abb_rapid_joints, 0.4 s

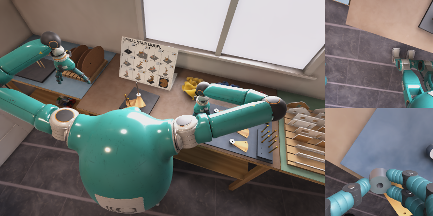R joints 77 101 -81 140 93 -78 120, 247 -350 120, -16 -9 -98, 43 -90 1, 18, tips 0 -18 145, 12 17 146, -12 17 146. L joints 88 100 -50 123 -63 102 -40, 321 331 326, 0 1 -100, 0 -100 -1, 126, tips 0 75 145, 12 -74 147, -12 -74 147. Torso joints 477. Base. Camera -289 -164 992, 57 3 -82, 6 -100 0
T_ROB_R: MoveAbsJ [77.5,101.5,-81.2,139.9,92.7,-78.3,120.1], vmax, fine, tool0;
T_ROB_R: g_MoveTo 18.0;
T_ROB_R: Set_thumb [0.0,-18.4,145.1];
T_ROB_R: Set_index [11.5,16.8,146.0];
T_ROB_R: Set_middle [-11.5,16.5,146.2];
T_ROB_L: MoveAbsJ [88.2,99.6,-50.0,123.2,-62.7,102.4,-39.8], vmax, fine, tool0;
T_ROB_L: g_MoveTo 126.1;
T_ROB_L: Set_thumb [0.0,75.1,145.4];
T_ROB_L: Set_index [11.5,-74.0,146.6];
T_ROB_L: Set_middle [-11.5,-74.0,146.6];
Set_torso [476.9];
Set_base [0.0,0.0,0.0];

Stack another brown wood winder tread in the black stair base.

T_ROB_R: MoveAbsJ [91.5,82.3,-77.4,133.0,104.3,-87.1,139.7], vmax, fine, tool0;
T_ROB_R: g_MoveTo 3.0;
T_ROB_R: Set_thumb [0.0,-3.7,139.1];
T_ROB_R: Set_index [11.5,5.6,142.3];
T_ROB_R: Set_middle [-11.5,5.4,142.3];
T_ROB_L: MoveAbsJ [88.4,99.9,-49.8,123.2,-62.6,102.4,-39.8], vmax, fine, tool0;
Set_torso [476.1];
